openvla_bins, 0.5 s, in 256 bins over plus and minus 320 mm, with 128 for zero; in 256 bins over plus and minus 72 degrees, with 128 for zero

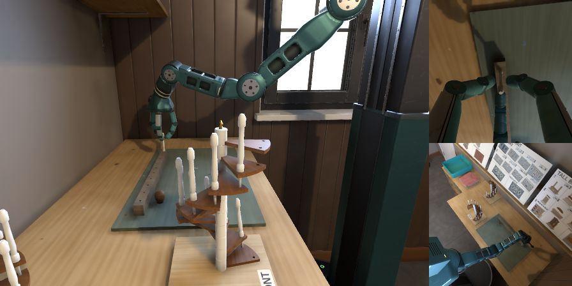R -195 -28 937, 1 96 28, 84 14 -52, 20, tips 0 -18 153, 16 9 153, -15 9 152. Base. Camera 337, -1 -96 -28

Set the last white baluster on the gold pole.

128 128 128 128 128 128 13 128 131 128 126 126 128 130 127 128 128 128 128
